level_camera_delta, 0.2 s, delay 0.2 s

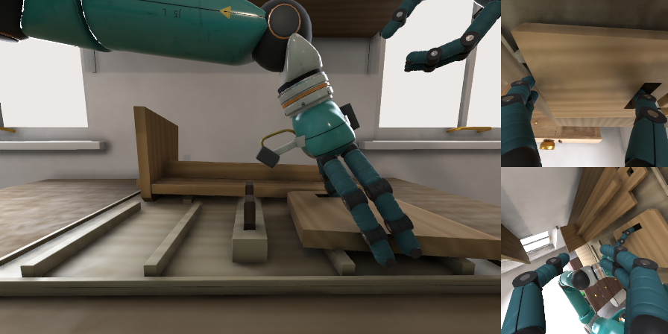R 226 -137 332, -75 53 39, 37 83 -42, 45, tips 0 -31 146, 12 31 146, -12 31 146. L 135 98 256, 43 90 -3, 6 0 100, 126, tips 0 79 143, 12 -79 144, -12 -78 144. Base. Head 0 8. Camera 136, 0 14 99, 100 0 0

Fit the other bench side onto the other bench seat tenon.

R500500500500500500501t500500499i500500500m500499500 L500499503t500500500i500513503m500512502 B500500500
